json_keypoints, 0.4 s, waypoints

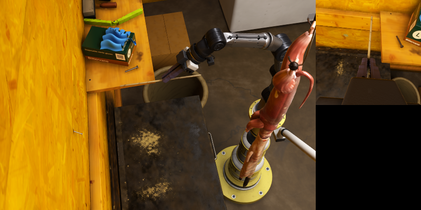R 491 40 533, 71 0 -71, 0 -100 0, 5. Camera 558 756 1516, -2 -53 -85, -99 14 -6
{"arm": {"points": [406.4, 40.1, 617.4, 491.4, 52.0, 532.6, 491.4, 27.2, 532.7]}}

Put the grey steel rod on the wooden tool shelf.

{"arm": {"points": [480.2, -25.3, 591.6, 565.2, -15.8, 506.9, 565.2, -35.8, 507.0]}}
